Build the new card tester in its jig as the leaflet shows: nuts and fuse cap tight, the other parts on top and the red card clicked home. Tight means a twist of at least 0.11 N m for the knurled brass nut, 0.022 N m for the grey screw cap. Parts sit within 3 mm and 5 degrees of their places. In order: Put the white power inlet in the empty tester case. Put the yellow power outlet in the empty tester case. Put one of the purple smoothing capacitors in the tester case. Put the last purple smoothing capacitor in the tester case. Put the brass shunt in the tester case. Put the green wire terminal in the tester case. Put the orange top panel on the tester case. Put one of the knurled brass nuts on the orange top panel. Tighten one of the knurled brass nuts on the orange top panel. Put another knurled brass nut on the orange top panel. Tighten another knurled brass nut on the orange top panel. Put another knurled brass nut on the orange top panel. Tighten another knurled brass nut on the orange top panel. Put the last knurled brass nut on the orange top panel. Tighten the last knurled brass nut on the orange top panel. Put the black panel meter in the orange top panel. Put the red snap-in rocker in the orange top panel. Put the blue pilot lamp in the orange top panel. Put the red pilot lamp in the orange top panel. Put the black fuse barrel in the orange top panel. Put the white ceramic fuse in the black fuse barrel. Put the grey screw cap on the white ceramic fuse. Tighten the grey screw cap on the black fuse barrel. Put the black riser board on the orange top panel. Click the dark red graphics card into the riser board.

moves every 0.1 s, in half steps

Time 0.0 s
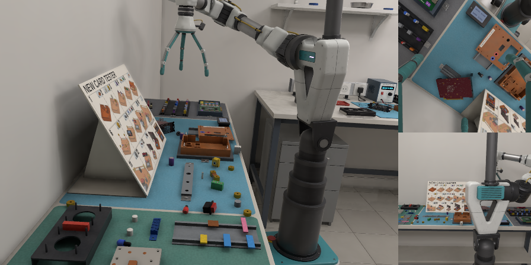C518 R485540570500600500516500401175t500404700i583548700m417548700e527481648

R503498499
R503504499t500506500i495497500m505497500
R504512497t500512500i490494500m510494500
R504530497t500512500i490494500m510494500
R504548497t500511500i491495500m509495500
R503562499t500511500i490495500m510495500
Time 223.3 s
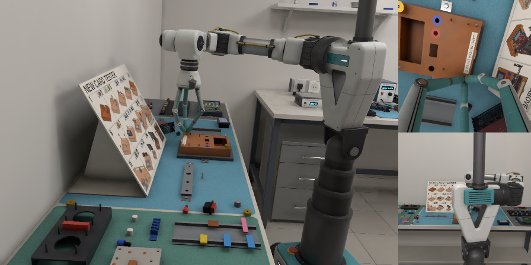C518 R492583522500600499409500541003t500491699i507503699m493504699e521512606

R503510499501642498500m500502501e500500500
R501510498501642498500e501502503
R501510498500642500500i502503501e501500503
R503510499500642500500m500501501
R503510499500642500500
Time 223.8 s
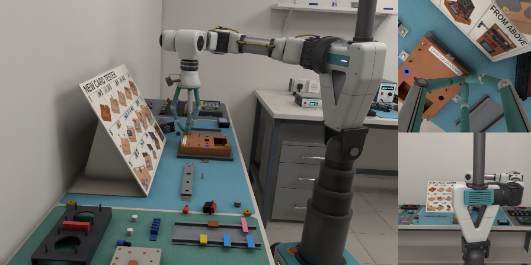C518 R493583521500600499488501599004t500491699i507504699m493505699e521511606

R502510501500642500500
R502508501501642498500i502503502
R502508501501642498500
R502508501501642498500m499500502e502496501
R502510501502642501500e502494501
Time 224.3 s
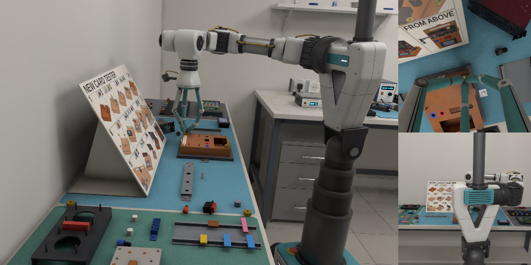C518 R492583521500600499579500561003t500491699i507503700m494505700e521511606

R503510499502642501500m498500501
R503510499502642501500i502504501m498500501
R502510501500642500500
R502510501500642500500i502505501
R502508501501642498500
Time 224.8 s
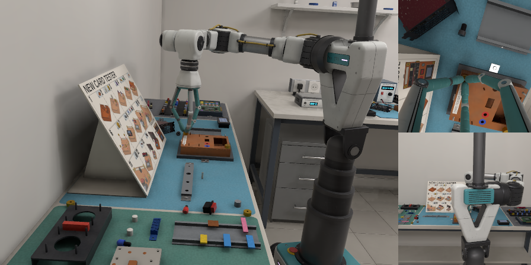C518 R492583521500600500597500474003t500491699i507504699m494505699e521510606

R503508499501642498500m497500501e501500503
R503508499501642498500e500498500
R503508499500642500500e501496503
R503508499500638500500
R503508499500620500500i502504502m497500502
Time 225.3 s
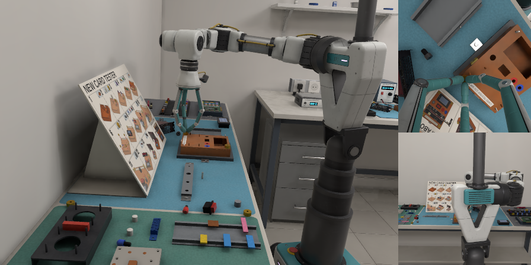C518 R492583521500600499519499402004t500491699i507504699m493504699e521509606

R503508499501598498500
R503508499503562499500
hold
Ri502504502m496500502
R503508499500504500500
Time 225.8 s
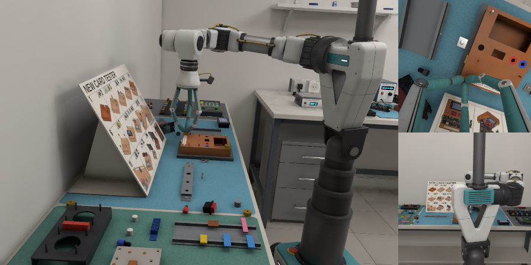C518 R492583521500600500484500401004t500491699i507504699m493504699e521508606

hold
hold
R503502499
R503496499501496498500i503504502
R503496499500476500500
R501496498500448500500i502501501
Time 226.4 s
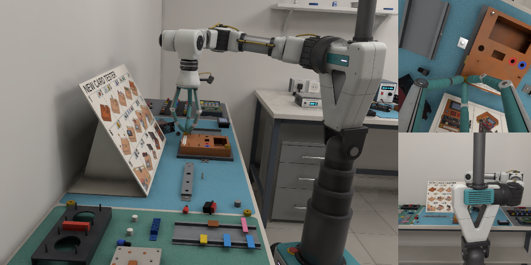C518 R493583522501600500488500401007t500491699i509508701m492504700e521508606

R501496498500414500500i499497499
R501498498502386501500m499501500
R503498499502386501500m502500499e500502500
R503498499500424500500i499499499
R503496499500464500500m502500499
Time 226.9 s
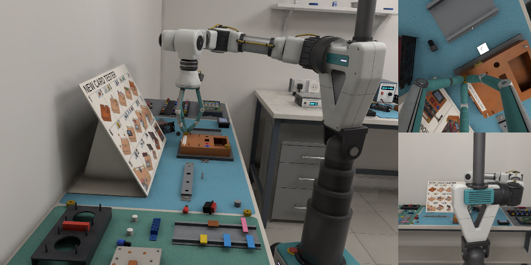C518 R492583522500600500554500416006t500491699i508505700m491504700e521509606

R503498499
hold
hold
R503498499500510500500
R501498498500524500500
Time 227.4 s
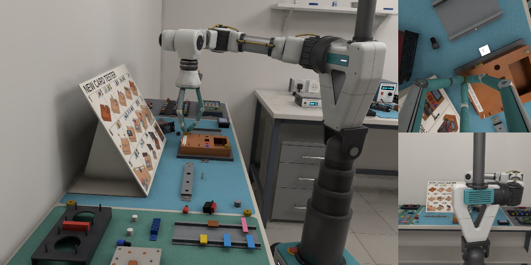C518 R492583522500600500555500417004t500491699i507504699m492504700e521509606

R501498498500500500500
R501498498499448502500
R503498499499396502500
R503498499500370500500
R503498499500362500500
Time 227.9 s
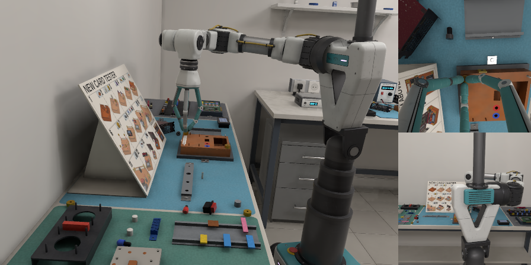C518 R492583522500600500589500455004t500491699i507504699m492504700e521510606

R504498497500360500500e500502500
R504498497500360500500
R503498499500362500500
R503498499499362502500
R503498499499362502500
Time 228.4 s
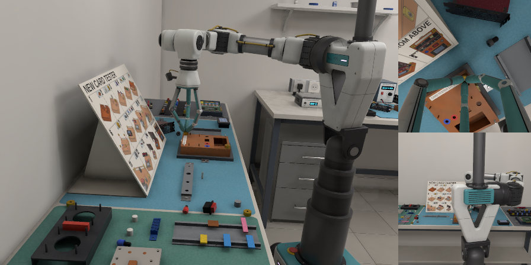C518 R492583522500600500585500553004t500491699i507504699m492504700e521511606

R503498499499360502500
R503498499500360500500e500502500
R501498498500360500500
R501498498500362500500
R501498498499362502500
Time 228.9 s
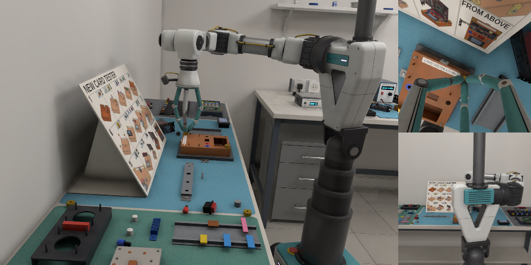C518 R492583522501600500498500600004t500491699i507504699m492504700e521511606

R503498499499360502500
R503496499500360500500
R504498497500360500500e500500500
R504498497500362500500
R504498497500362500500
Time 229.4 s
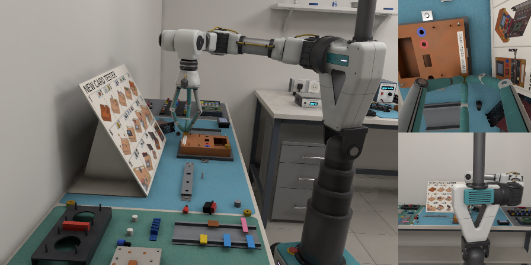C518 R492583522500600500413501550004t500491699i507504699m492504700e521512606

R503498499500362500500
R503498499500360500500
R501498498500360500500
R503498499500360500500e501500503
R503498499500374500500
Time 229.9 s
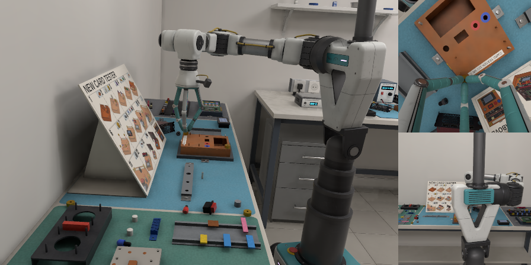C518 R492583522501600500412500452004t500491699i507504699m492504700e521513606

R503498499500394500500
R503502499500428500500
R501508498500460500500
R501510498500500500500
R503508499502536501500
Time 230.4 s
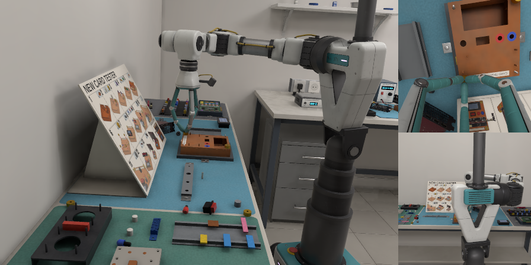C518 R492584522500600500438500421004t500491699i507504699m492504700e521513606

R503508499502576501500
R503508499502608501500
R503508499500628500500i501501502m501500500
R502508501500638500500e502500505
R502508501500640500500i501502502
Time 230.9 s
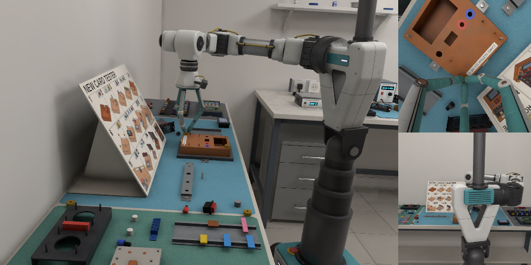C518 R492584522500600500400500493004t500491699i507503698m492504700e521513606

R502508501501642498500
R503508499501642498500t500501500
R503508499501642498500i502503503
R503508499502642501500
R503508499502642501500i502504503e501498503
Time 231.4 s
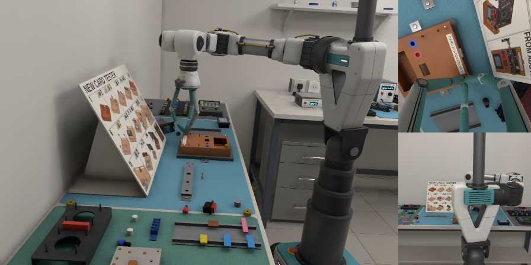C518 R492584522500600500442500582003t500492700i506503699m492505700e521513606

R503508499500642500500i503504503m502499500e503498504
R503508499500642500500m503499499e503498504
R503508499500642500500i504504503e501502503
R503508499501642498500i504504503e501504503
R503508499501642498500i504505503e501504503
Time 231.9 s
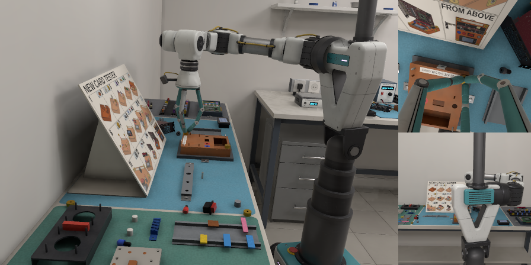C518 R492583522500600500540500592003t500492700i506503699m492507700e521511606

R503508499500642500500i505505503m503497499e501504503
R503508499500642500500i505506503m503496499e502502505
R503508499500642500500m503495499
R503508499500642500500i504508503m503495498
R503508499500642500500m503494498
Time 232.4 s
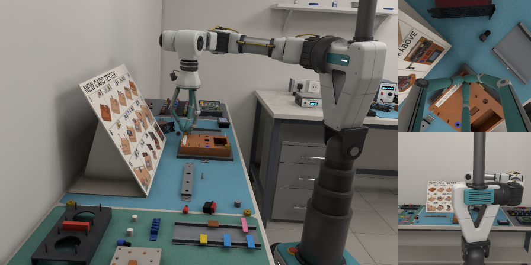C518 R492583522500600500599500513005t500492700i508501699m493508700e521511606

R503508499500642500500i503510503m503493498
R503508499500642500500i503511503m503491498
R503508499500642500500i502513503e501500503
R503508499501642498500m503492497e501498503
R503508499500642500500i502513503m504493497e501498503
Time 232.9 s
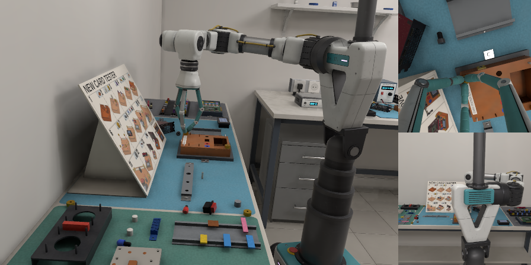C518 R492584522500600500570500429005t500492700i508501699m491505700e521510606

R503508499500642500500e501502503
R504508497500630500500i501514503e501502503
R502508496500610500500i501514503m506495498
R502508496500576500500
R502508496500542500500m506494497
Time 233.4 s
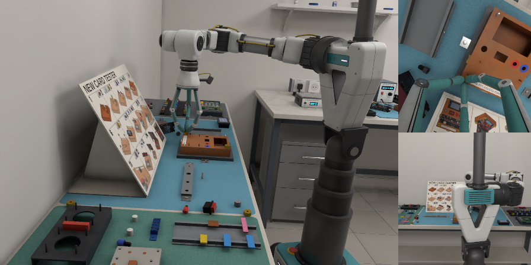C518 R492584522500600500491500400004t500492699i507504699m491504700e521510606

Rt500499500i502513503m506494497
hold
Ri503512504m507494497
Rt500499500i504513504m506495497
R503504499t500494500i509516504m501498498
R503498499t500491500i514519503m496501498
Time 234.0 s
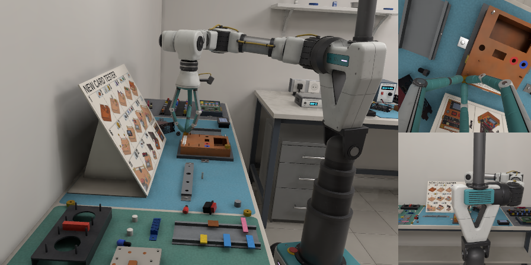C518 R492583522500600500485500401008t500488700i507507699m492503699e521510606

R502496496500488500500t500492500i516519503m495502498
R502496496500464500500i511506501m493505501
R504494497500432500500i499491498m495505502
R503496499500402500500i495488498
R503496499500382500500i495491498
